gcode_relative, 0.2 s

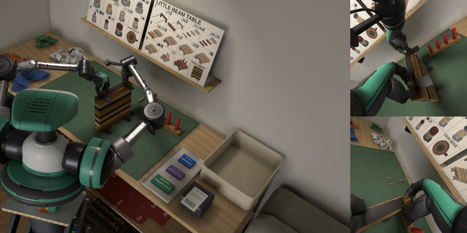R 655 -134 1081, 0 0 -100, 97 22 0, 19, tips 15 31 124, 24 66 125, 6 64 124, -11 43 56, -22 42 51. L 528 -52 1081, 0 0 -100, -95 32 0, 19, tips 15 -29 124, 23 -64 125, 6 -60 124, -11 -43 56, -22 -42 51. Base. Camera -799 -521 2232, 74 5 -67, 19 -97 14

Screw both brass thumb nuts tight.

T1 G91 G1 X0.0 Y0.0 Z0.0 A0.0 B0.0 C0.0 S3.8
T2 G91 G1 X0.0 Y0.0 Z0.0 A0.0 B0.0 C0.0 S20.8
T2 M100 (thumb) -0.4 23.7 7.1
T2 M100 (index) 2.0 -14.9 4.0
T2 M100 (middle) 0.1 -8.0 2.5
